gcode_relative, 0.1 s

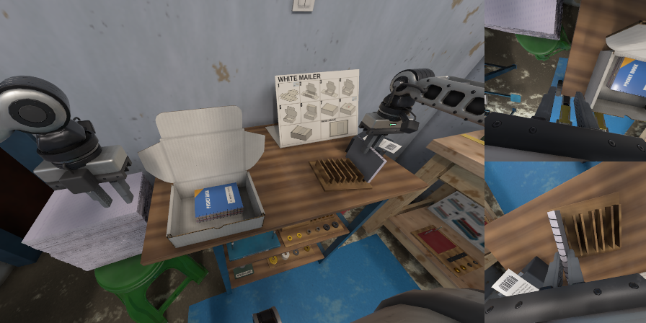R 428 -539 956, 0 0 -100, 20 98 0, 10. L 391 188 993, 0 0 -100, -2 -100 0, 33. Base. Head -15 42. Camera 121 -22 1288, 72 -19 -67, -26 -97 0

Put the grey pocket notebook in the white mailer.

T1 G91 G1 X-0.5 Y11.2 Z16.1 A-0.5 B-0.7 C2.2 S0.0
